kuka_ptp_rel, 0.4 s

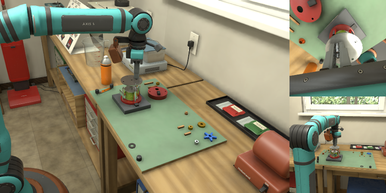R joints 23 -2 95 0 87 -155, 589 -224 148, 0 0 -100, -74 -67 0, 9. Camera -95 -883 621, 64 57 -52, 69 -72 6

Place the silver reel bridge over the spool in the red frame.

PTP_REL {A1 0.07, A2 -0.01, A3 1.84, A4 0.00, A5 -1.83, A6 -0.07}
GRIP(0.1)
